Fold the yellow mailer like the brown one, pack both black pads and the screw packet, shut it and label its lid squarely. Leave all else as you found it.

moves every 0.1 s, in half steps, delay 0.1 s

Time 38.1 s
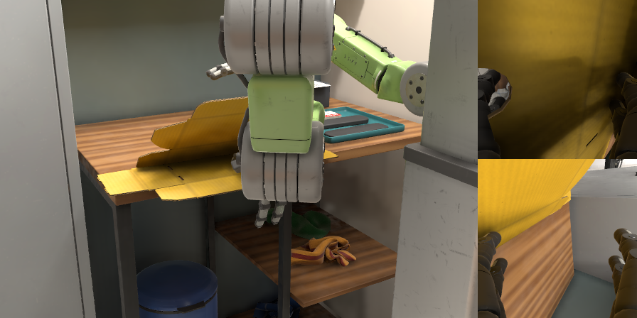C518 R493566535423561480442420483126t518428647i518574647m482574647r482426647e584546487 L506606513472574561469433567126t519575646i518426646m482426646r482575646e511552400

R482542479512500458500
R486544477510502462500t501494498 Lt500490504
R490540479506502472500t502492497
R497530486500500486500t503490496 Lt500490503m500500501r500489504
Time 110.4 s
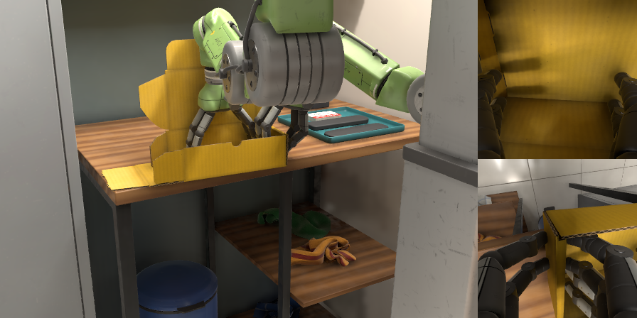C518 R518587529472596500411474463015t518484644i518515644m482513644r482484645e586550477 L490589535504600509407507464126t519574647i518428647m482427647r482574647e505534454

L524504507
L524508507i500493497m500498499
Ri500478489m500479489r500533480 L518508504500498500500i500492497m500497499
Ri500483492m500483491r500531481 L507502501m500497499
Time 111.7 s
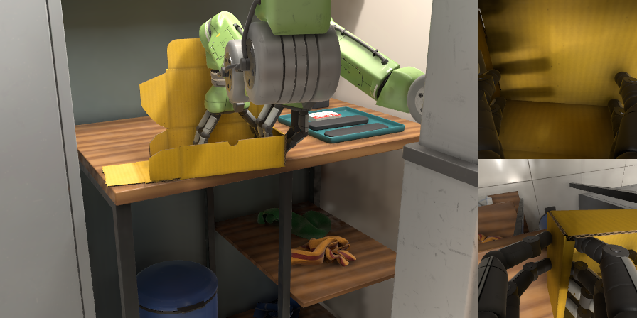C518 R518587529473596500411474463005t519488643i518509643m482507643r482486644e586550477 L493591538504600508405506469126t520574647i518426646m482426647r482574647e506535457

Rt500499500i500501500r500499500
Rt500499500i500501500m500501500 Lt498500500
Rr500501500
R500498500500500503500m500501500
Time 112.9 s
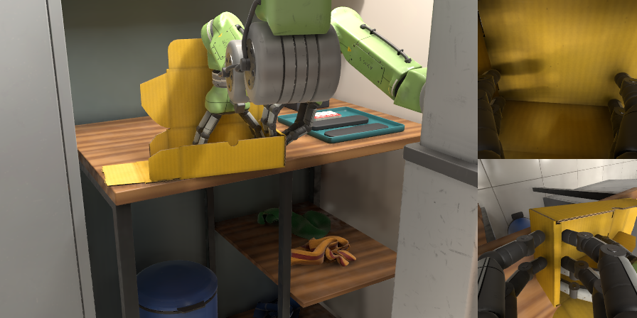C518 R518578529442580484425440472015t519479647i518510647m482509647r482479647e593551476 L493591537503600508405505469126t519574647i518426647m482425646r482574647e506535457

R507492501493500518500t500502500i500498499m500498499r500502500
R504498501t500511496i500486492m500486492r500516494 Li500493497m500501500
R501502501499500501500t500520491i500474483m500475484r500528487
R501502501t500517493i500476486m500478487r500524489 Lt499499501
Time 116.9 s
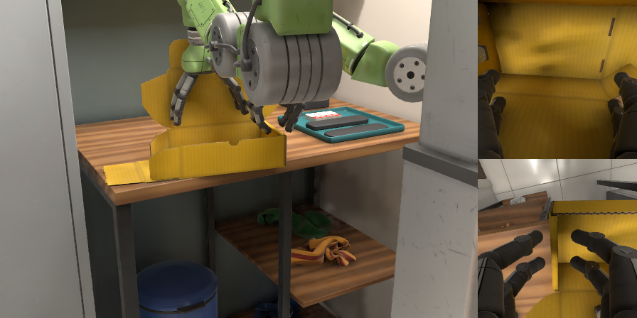C518 R517575530497600508405500469032t519476647i518524646m482524647r482476647e576539480 L482569534504600509405507469126t519574647i518426646m482426646r482574647e501524456

hold
R501502499
hold
R503500500
hold
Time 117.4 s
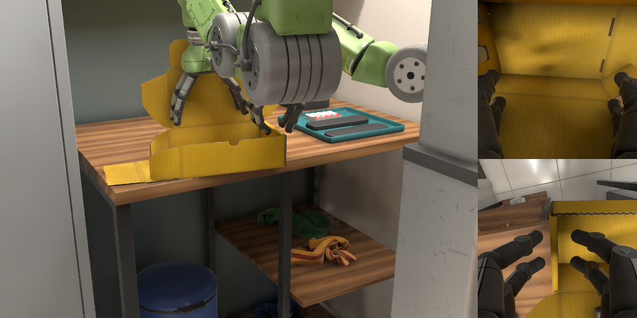C518 R517576530497600508405500469032t519476647i518524646m482524647r482476647e576540480 L482569534504600509405507469126t519574647i518426646m482426646r482574647e501524456

hold
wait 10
R504530499500502500500
R506556497500504500500t500504500i500498500m500497500r500503500
R506542497t500506500i500495500m500494500r500505500
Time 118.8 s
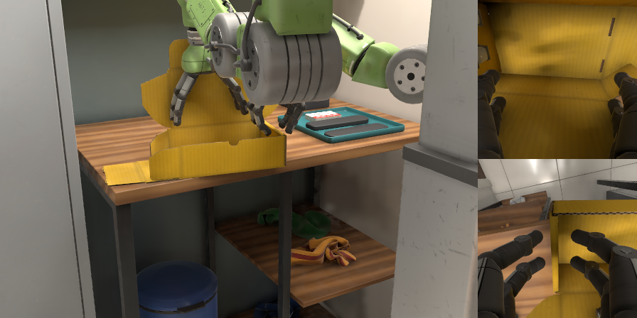C518 R518580530497600508405500470032t519476647i518524646m482524647r482476647e578543480 L482569534504600509405507469126t519574647i518426646m482426646r482574647e501525456

Rt500506500r500505500
Rt500506500i500495500m500494500r500505500
R501500499t500506500i500495500m500494500r500505500
Rt500506500i500495500m500494500r500505500
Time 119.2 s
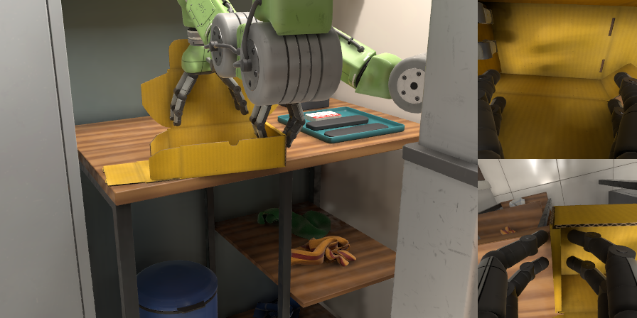C518 R518584530497600508404500470018t519484647i518518646m482517647r482482647e578544479 L482569534504600509405507469126t519574647i518426646m482426646r482574647e501525456

Rt500506500i500495500m500494500r500505500
Rt500506500i500495500m500494500r500505500
R501498499t500501499i500495500m500499499r500505500
Rt500500499i500498500m500499499r500505500
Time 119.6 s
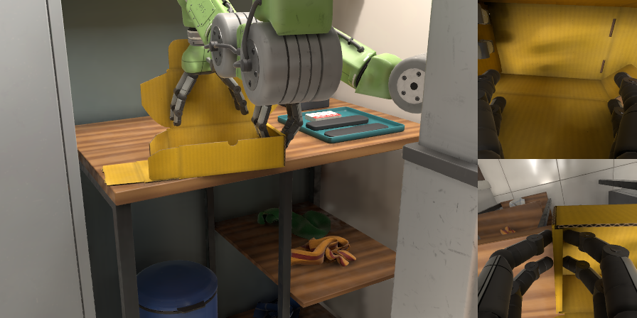C518 R518584530497600508405500470007t519490648i518513647m482512648r482488647e578544479 L482569534504600509405507469126t519574647i518426646m482426646r482574647e501525456

Rt500503499m500497499r500501500
Rt500513495i500486493m500484493r500513493 L501498499
Rt500521490i500473485m500471485r500526485
Rt500526484i500464477m500463476r500534477
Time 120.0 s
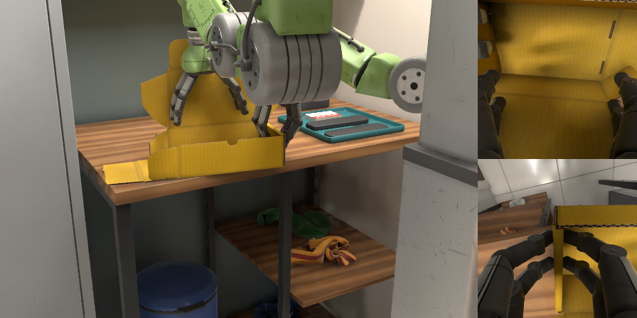C518 R518584530497600508404500470004t519492647i518512646m482511646r482491646e578544479 L482569534504600509405507469126t519574647i518426646m482426646r482574647e501524456

Rt500525485i500465478m500464477r500533479
hold
hold
hold
R523500512500496500500 L486494489503518500500
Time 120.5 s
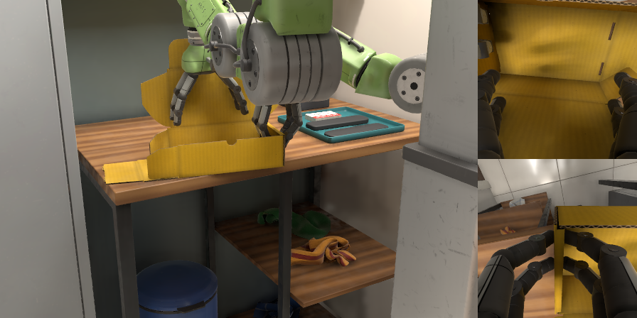C518 R518584530497600508405500470003t519492646i518511646m482510646r482491645e578544479 L482569534504600509405507469126t519574647i518426646m482426646r482574647e501524456

R542500526500492500500 L469492477507538499500
R553500534500490500500 L461490469510548499500
R560500539501488499500 L458488466511550500500
R565500540501488499500 L456488467513552502500
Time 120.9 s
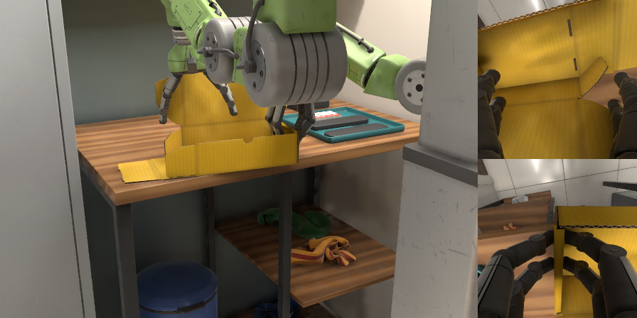C518 R529584537497600508407500463003t519492646i518511646m482510646r482491645e583545480 L474567528509599514400509502126t519574647i518426646m482426646r482574647e498527452

R566500542500488500500 L458490468511554500500
R565502540500488500500 L471500476509556497500
R562502540501488499500e514514511 L487512484504556496500e487500501
R556502537501490499500 L507528496500554492500
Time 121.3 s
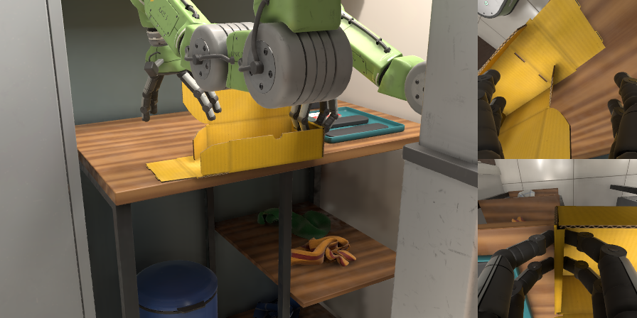C518 R543584546495600507411499455003t519492646i518511646m482510646r482491645e587547482 L467567523517597515410509543126t519574647i518426646m482426646r482574647e494528450

R548502532501492499500 L521538504496552487500
R531502517501494499500 L527540507494552486500
L528542506496550484500
L525538506499546484500
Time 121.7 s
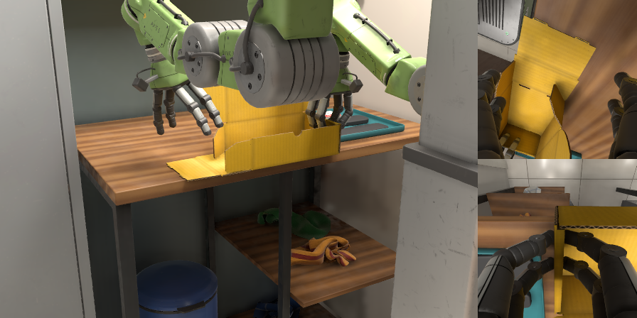C518 R549584550495600508413500451003t519493646i518511646m482510646r482491645e589548483 L473576524531595502436520574126t519574647i518426646m482426646r482574647e491528456

R500502497 L521532504500540486500
L513516502502522490500
L507504499500506497500
L503498497500500500500
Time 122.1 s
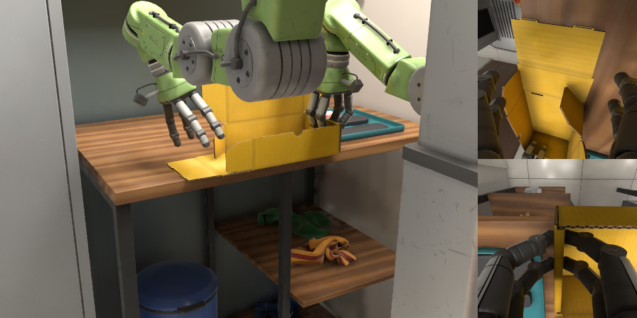C518 R549584550496600508413500451003t519493646i518511646m482510646r482491645e589548483 L476581525538592495453524585126t519574647i518426646m482426646r482574647e489528460

L501498499
L503500503
R500504497 L521506521500502500500
R500506497 L536512534500506500500
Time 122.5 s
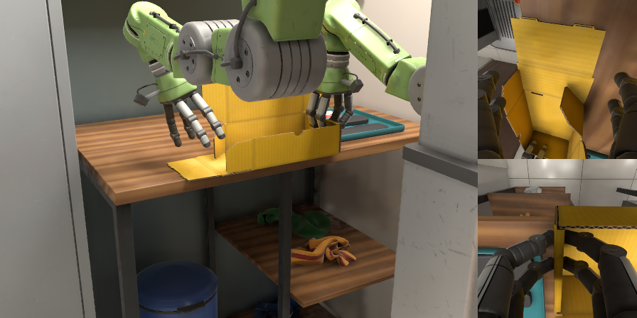C518 R549584550496600508413500451003t519492646i518511646m482510646r482491645e589548483 L478581527539592495453524585126t519574647i518426646m482426646r482574647e490528462

L528508509
L513502473501502501500
R500506497 L510500451503500503500
L519502448507500504500
